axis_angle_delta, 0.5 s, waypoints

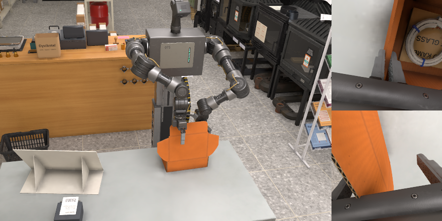R 552 -57 1059, 12 0 -99, 99 5 12, 110. L 431 119 888, 26 1 -97, 5 -100 0, 9. Base. Camera 2027 -451 2162, -84 17 -52, 18 98 4

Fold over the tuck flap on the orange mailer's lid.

right position: -1.6 -0.1 -4.5; rotation: 0.06 -1.00 0.01 10.8
left position: 0.0 0.0 -0.1; rotation: 0.54 -0.60 0.59 0.1; gripper: 0.0
base: 0.0 0.0 0.0
